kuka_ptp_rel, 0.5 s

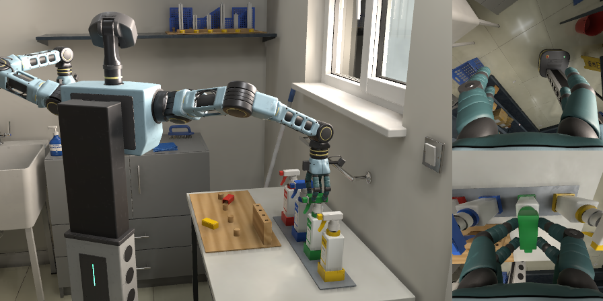R joints 61 123 -95 82 -69 64 -74, 124 -704 234, -2 -1 -100, -89 -45 2, 23, tips 18 -18 130, 19 20 131, -19 20 130, -19 -18 130. L joints 29 111 -13 117 114 -96 111, 340 411 436, 0 0 -100, 0 -100 0, 112, tips 19 66 131, 19 -66 131, -19 -66 131, -19 66 131. Torso joints 830. Base. Camera -1424 -888 840, 91 30 -28, 31 -95 0

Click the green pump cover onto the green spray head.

R: PTP_REL {A1 0.16, A2 -0.78, A3 -0.95, A4 -0.71, A5 0.28, A6 -0.74, A7 -0.26}
R: GRIP(7.6)
R: SET_thumb({thumb_x 0.0, thumb_y 1.0, thumb_z -3.0})
R: SET_middle({middle_x 0.0, middle_y 1.0, middle_z 1.9})
L: PTP_REL {A1 -0.42, A2 -0.10, A3 0.64, A4 0.01, A5 0.04, A6 -0.18, A7 0.26}
